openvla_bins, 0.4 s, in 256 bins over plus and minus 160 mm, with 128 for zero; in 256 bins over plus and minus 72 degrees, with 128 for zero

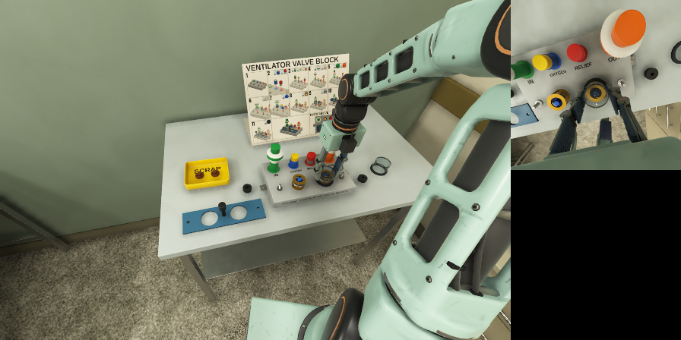R 227 5 702, 0 66 75, 97 -17 15, 49. Base. Camera 610, 0 -66 -75

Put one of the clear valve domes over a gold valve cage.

128 130 130 128 128 128 115 128 128 128
